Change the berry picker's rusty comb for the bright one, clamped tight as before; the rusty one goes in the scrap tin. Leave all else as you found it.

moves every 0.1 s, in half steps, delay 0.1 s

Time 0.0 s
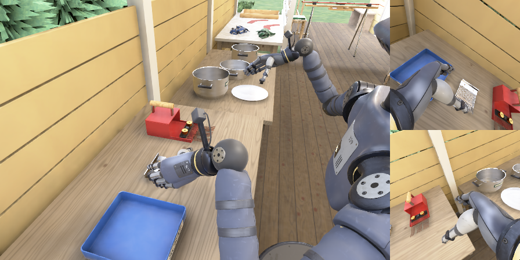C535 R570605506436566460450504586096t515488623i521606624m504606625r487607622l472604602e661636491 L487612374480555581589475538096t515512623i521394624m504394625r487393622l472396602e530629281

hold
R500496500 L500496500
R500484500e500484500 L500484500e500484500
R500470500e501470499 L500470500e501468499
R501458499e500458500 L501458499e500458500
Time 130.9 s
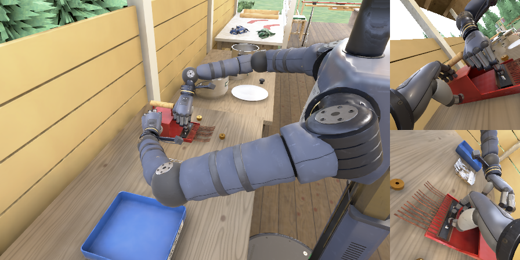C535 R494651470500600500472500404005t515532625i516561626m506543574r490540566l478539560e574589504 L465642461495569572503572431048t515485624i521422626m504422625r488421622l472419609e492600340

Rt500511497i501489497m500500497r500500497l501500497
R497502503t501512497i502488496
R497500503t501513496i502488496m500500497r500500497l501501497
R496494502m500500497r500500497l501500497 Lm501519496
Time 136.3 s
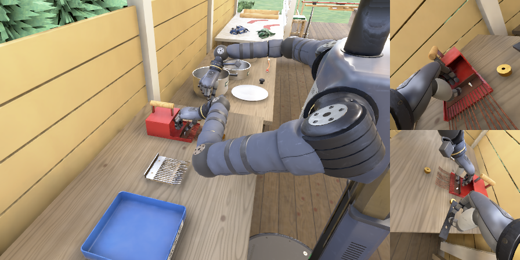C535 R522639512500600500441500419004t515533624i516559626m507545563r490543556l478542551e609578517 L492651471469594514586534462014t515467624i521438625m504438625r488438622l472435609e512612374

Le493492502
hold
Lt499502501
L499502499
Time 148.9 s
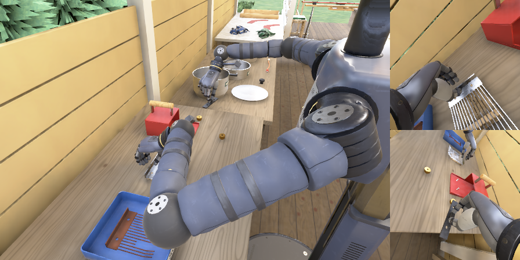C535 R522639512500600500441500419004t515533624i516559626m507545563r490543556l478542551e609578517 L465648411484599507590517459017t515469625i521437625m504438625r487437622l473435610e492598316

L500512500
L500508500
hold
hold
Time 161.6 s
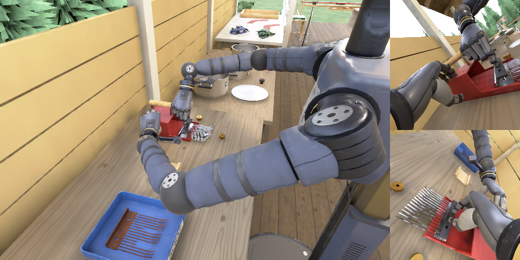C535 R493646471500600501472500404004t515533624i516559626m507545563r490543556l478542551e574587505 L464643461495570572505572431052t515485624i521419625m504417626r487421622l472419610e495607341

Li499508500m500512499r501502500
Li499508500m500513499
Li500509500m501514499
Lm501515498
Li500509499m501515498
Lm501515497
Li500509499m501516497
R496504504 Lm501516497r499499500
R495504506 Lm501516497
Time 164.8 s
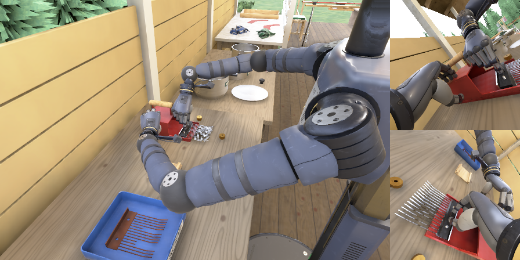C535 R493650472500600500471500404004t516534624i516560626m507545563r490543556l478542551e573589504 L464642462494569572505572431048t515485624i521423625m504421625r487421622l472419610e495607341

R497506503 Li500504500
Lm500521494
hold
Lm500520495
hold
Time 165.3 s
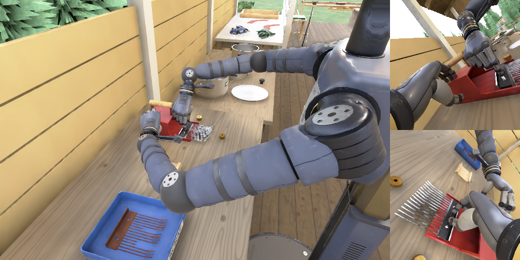C535 R493651472500600500471500404004t516534624i516559626m507545563r490543556l478542551e573589504 L464642462494569572504572431047t515485624i520423626m504422624r487421622l472419610e495607341

Rt501509498i502492498 Li500503499
R496502502t500503499i500498499 Li501503499
R496502502499498499500t500499500i500501500 Lm501519496
Rt500498500i499502500
R496500502500498500500t500497500i499503500 L499532499491500498500i500502500
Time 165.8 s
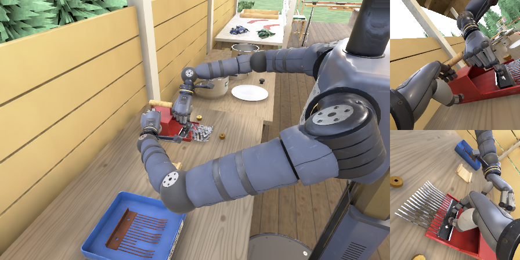C535 R493651472500600500472500404006t515532624i516561626m507545563r490543556l478542551e573589504 L464642462494569572504572431047t515485624i521423625m504422624r487421622l472419610e495607341

R497494500500500500500t500496500i499505500m500500501r500500501 L499532499m500519497
R500486503500502500500t500495500i500506500m500500502r500499502l500499501 Li500502500
R512472508t500497500i500504500m500499507r500498506l501498505 Li500502500
R523462513500502500500i500501499m500499504r500499504l500499504
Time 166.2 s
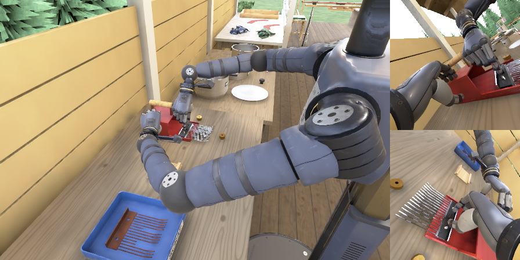C535 R495647472500600500471500404014t515527624i515567626m507544565r490542558l478540552e575587505 L464642462495569572504572431047t515485624i521423625m504422625r487421622l472419610e495607341

R532460516m500499507r500499506l500499503 Lm501519496
R533464514m500500505r500499505l501498503
R522476512m500500505 Li500501500
R507490507l501499502
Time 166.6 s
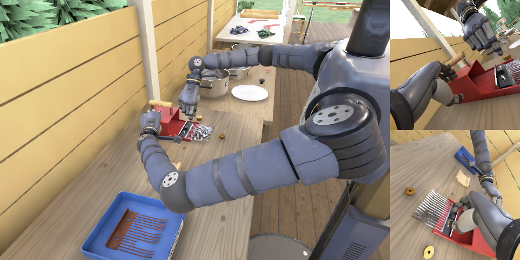C535 R502638474499600501471500404013t515527624i515567625m507543572r490540565l479538557e582584510 L464642462494569572504572431048t515485624i521422625m504422625r487421622l472419610e495607341

Rr500500501l500500501
R496502502
Rl500501501
hold
Rm499500501
Rt500495501i500507502m499500506
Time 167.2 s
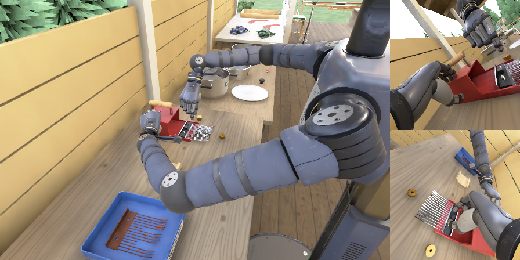C535 R502638474499600500471500404013t515527624i515567625m506543574r490540566l479539559e583584510 L464642462495569572504572431048t515485624i521422625m504422625r487421622l472419610e495607341

Rt499483502i500520502m499505524
Rt500470501i506531501m498528544 Li500501500
Rt500467498i506528498m498550544l500500501
Ri506519496m500555526
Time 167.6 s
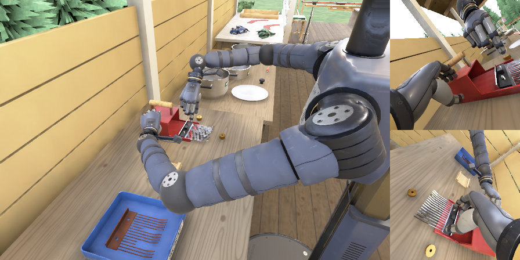C535 R502638474499600500471500404069t515499626i519597627m503567618r490540566l479539559e583584510 L464642462495569572504572431048t515485624i521422625m504422625r487421622l472419610e495607341

Rt500489497i504508498m503535506 Li499500500m501518496
Rm502518500
Ri502504499
Rm501504500
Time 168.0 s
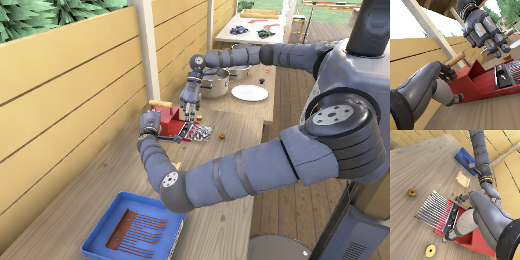C535 R502638474499600500471500404096t515488623i523605625m506605626r490540566l479539560e583584510 L464642462495569572504572431048t515485624i520422625m504422625r487421622l472419610e495607341

Li500501500
R497504503t500509501i500495501m500495499
R501504501499504499500t500516501i500486501m500488500 Li501501500m500518497
R508504497499508499500t500515501i500486501m500488500e517492508
R517506494500514500500t500512500i500489500m500487500
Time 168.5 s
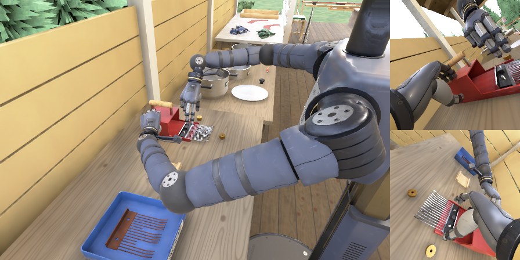C535 R503638474500600500469500405082t515500624i523595626m506598625r490540566l479539560e584583511 L464642462495569572504572431048t515485624i521422625m504422625r487421622l472419610e495607341

R522506491500518500500t500514500i500489500m500488500
R528508488499522499500t500514500i500489500m500488500
R529508486497524500500t500513500i500489500m500488500
R529508486499524501500t500503500i500489500m500488500
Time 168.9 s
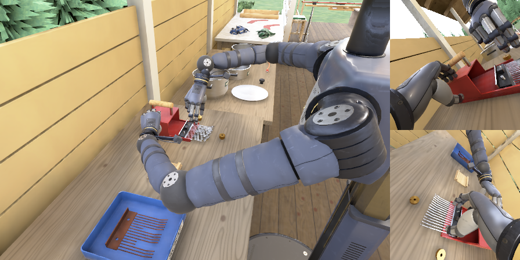C535 R509639471500600500455500411052t515516624i523582626m506583625r490540566l479539560e593582514 L464642462495569572504572431048t515485624i521422625m504421625r487421622l472419610e495607341

R529506486500524500500t500502500i500495500m500495500 Lm500518496
R529506486499524499500t500502500i500496500m500495500
R529508486497524500500m500499500
R529508486497526500500t500507499i500495499m500496499r500500498l500501498 Lm501518496
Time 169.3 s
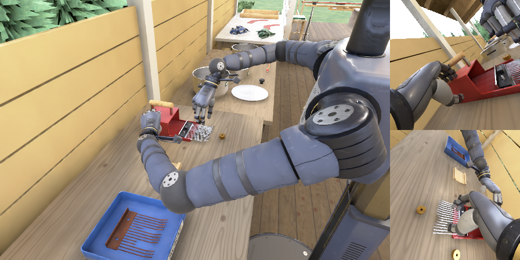C535 R516640467499600499439499421039t515520624i523574626m506574625r490540566l479539560e603581516 L464642462495569572504572431048t515485624i521422625m503422625r487421622l472419610e495607341

R531508485500526500500t500501500i500498500m500499500r500500501l501500500
R529508486500524500500i500501500r500500501
R529508486497524500500i500502500l500500501
R531506485497524500500
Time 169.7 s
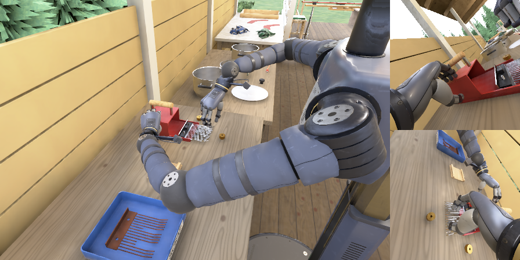C535 R524641464498600499425498434035t515522624i524572625m506573625r490540566l479539559e611580517 L464642462495569572504572431048t515485624i521422625m504422625r487421622l472419610e495607341

R529506486499524499500
R525508488499520499500 Li499501500
R521512489500518500500
R511514494500512500500
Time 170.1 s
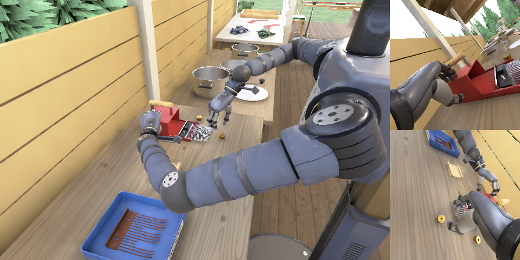C535 R531642460498600499415497447036t515521624i524573625m506573625r490540566l478539560e617580517 L464642462495569572504572431048t515485624i521422625m504422625r487421622l472419610e495607341

R506516500499506499500
R501518501e500500500
R499520501e499500501 Li500501500
R494516503e497504500
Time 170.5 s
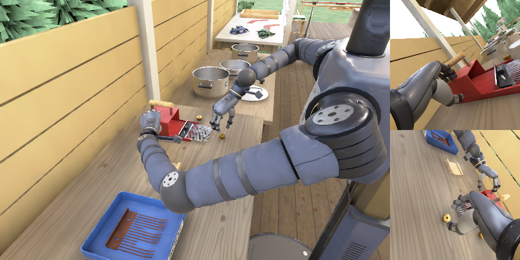C535 R533645459498600499413497451036t515521624i524573625m506573625r490540566l478539560e618580517 L464642462495569572504572431048t515485624i520422625m504422625r487421622l472419610e495607341

R494512503e497502500
Li501501500
hold
R497502503500502500500
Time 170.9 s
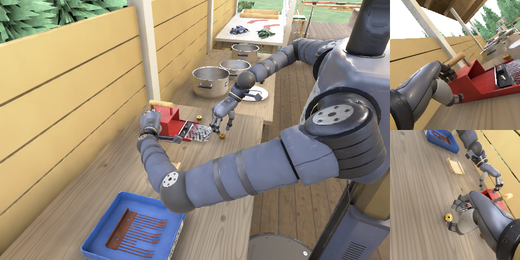C535 R532647459498600499413497451036t515521624i524573625m506573625r490540566l478539560e617580517 L464642462495569572504572431048t515485624i521422625m504422625r487421622l472419610e495607341

hold
Lm501518497
hold
R494504503
R496510504
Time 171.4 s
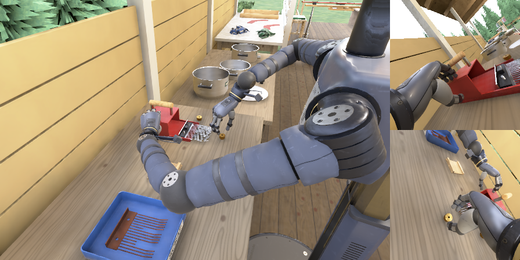C535 R532647459498600499412497452036t515521624i524573625m506573625r490540566l478539560e617580517 L464642462495569572504572431048t515485624i522422625m504421625r487421622l472419610e495607341

R497518503 Li499501500
R497524503
R497528503
R497524503 Lm500518496
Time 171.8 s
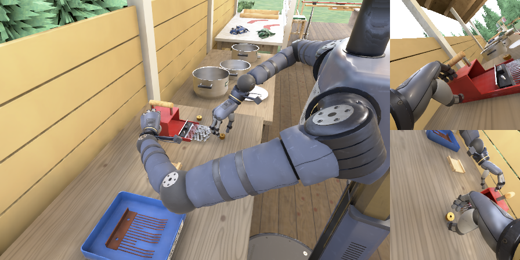C535 R532651459498600499413497452036t515521624i524573625m506573625r490540566l478539560e617582516 L464642462494569572504572431048t515485624i521422625m504421625r487421622l472419610e495607341

R497516503
R497510503
hold
R494504503
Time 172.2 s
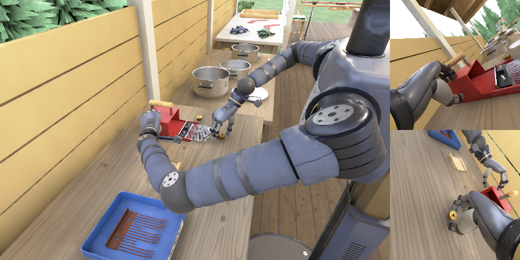C535 R533653459498600499413497452036t515521624i524573625m506573625r490540566l478539560e617583516 L464642462495569572504572431048t515485624i521422625m504421625r487421622l472419610e495607341

hold
hold
R497502503t500501500m500499500 Li501501500
Rt500505500i500491500m500491500
Ri500490500m500495500
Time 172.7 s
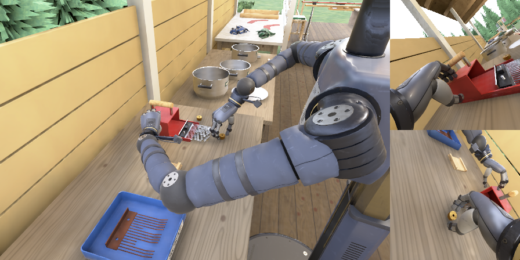C535 R533653459497600499413497452033t515523624i524571625m506570625r490540566l478539560e617583516 L464642462495569572504572431048t515485624i521422625m504422625r487421622l472419610e495607341

Rt500505500i500495500m500495500
Rt500504500i500497500m500496500
Rt500504500
Rt500502500m500499500 Li500502500
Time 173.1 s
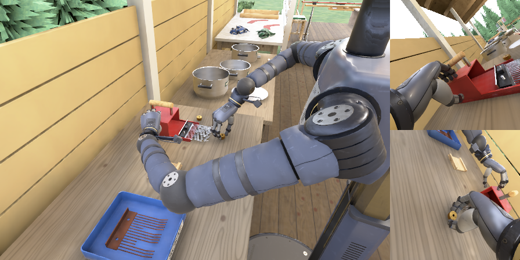C535 R533653459497600499413497452021t515528625i524564625m506564625r490540566l478539560e617583516 L464642462495569572504572431048t515485624i521422625m504422625r487421622l472419610e495607341

Rt500506498i500497499m500498499r500500498l500500499
Rt501510497i499495498m500496498r500500497l501500497
R496500502
R496494502t501509498i499494499m500495498r500500497l501501497 Li499501500
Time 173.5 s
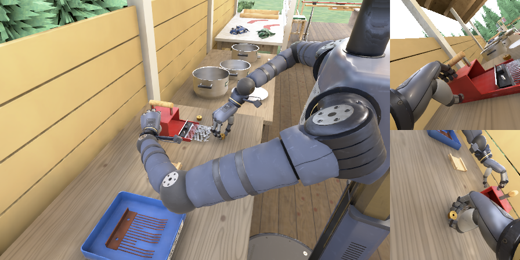C535 R533653459498600499412497452019t515530624i524564625m506563625r490540564l479539557e617583516 L464642462495569572504572431048t515485624i521422626m504422625r487421622l472419610e495607341

R494480503500498500500r500500497l501500498
R495466506t501509498r500500497l500500498
R486462509499490499500r500500497l500500498
R470466518499478499500t501510497i499494498l500500498
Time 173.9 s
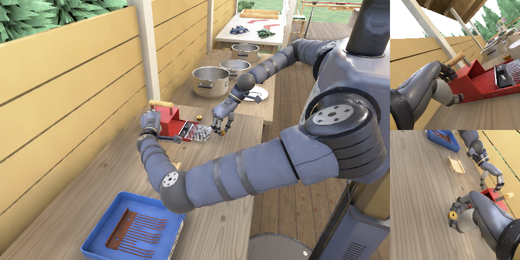C535 R532646460498600499414497449019t515529624i524563626m506563625r490540560l479540555e617580517 L464642462495569572504572431048t515485624i521422626m504422625r487421622l472419610e495607341

R453478527501466499500r500501497l500501498
R441490535500454500500t501511497l500501498
R434496539499446499500
R429498541499442499500r499501498l500501498 Li501501499
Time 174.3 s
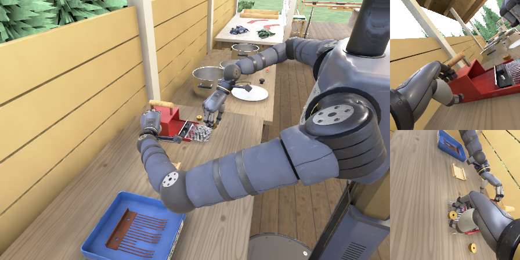C535 R520643466499600498435498424018t515529624i524563625m506563625r491541558l479541552e606580517 L464642462495569572504572431048t515485624i521422626m504422625r487421622l472419610e495607341

R427500541500440500500
R427502541500438500500
R428502540500440500500r500502499e394510465 Li500501500
R431504540500446500500e391502456
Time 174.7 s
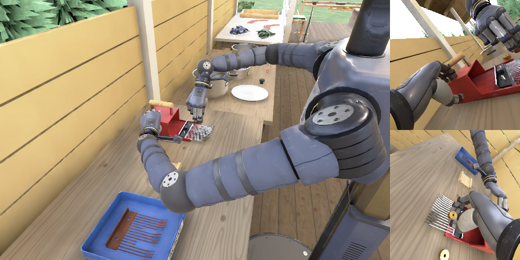C535 R505642474500600497476497403018t515529624i524563625m506563625r490542556l478542551e584584510 L464642462495569572504572431048t515485624i521422625m504422625r487421622l472419610e495607341

R443510535500456500500e408500456
R460516526500468500500 Li500501501
R475518518501482501500
R486514512501492501500
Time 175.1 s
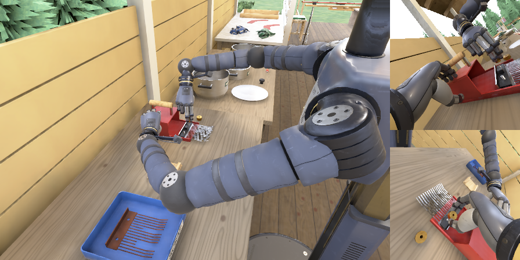C535 R496644479500600497501497400018t515529624i524563625m506563625r490543555l478542551e568585502 L464642462495569572504572431048t515485624i521422626m504421625r487421622l472419610e495607341

R493510507 Lm501518497
R496508504
R496506502501500499500 Li499501500
hold
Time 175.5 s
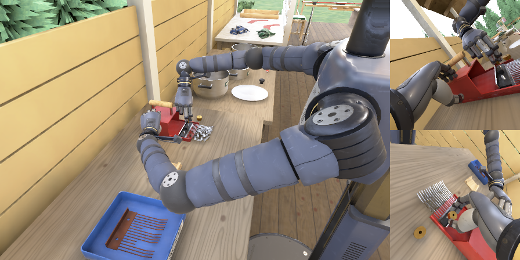C535 R496645480500600498503498400018t515529624i524563625m506563625r490543555l478542551e567585501 L464642462495569572504572431048t515485624i521422626m504421625r487421622l472419610e495607341

hold
Li500502499
hold
Re504520496
Re505534491 Lm500518496
